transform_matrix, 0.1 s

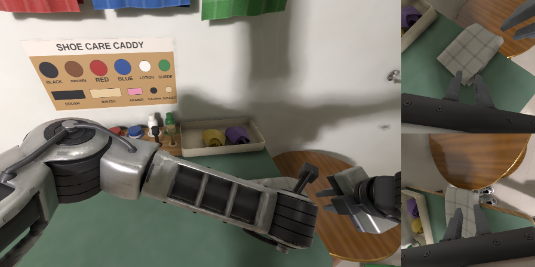R 343 -359 855, 53 -2 -85, -83 -21 -51, 22. L 349 -230 854, 51 -36 -78, -82 -47 -33, 24. Base. Head -10 37. Camera 126 -15 1264, 79 -14 -60, -17 -98 0
right matrix: 0.165 -0.833 0.529 0.343 -0.978 -0.207 -0.022 -0.359 0.128 -0.514 -0.848 0.855; gripper: 0.022
left matrix: 0.249 -0.822 0.512 0.349 -0.810 -0.467 -0.355 -0.230 0.531 -0.326 -0.782 0.854; gripper: 0.024
base: 0.000 0.000 0.000
head: -0.174 0.646

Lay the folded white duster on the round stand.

right matrix: 0.173 -0.830 0.530 0.343 -0.978 -0.210 -0.010 -0.360 0.120 -0.517 -0.848 0.856; gripper: 0.056
left matrix: 0.283 -0.809 0.515 0.350 -0.792 -0.500 -0.349 -0.228 0.540 -0.309 -0.782 0.857
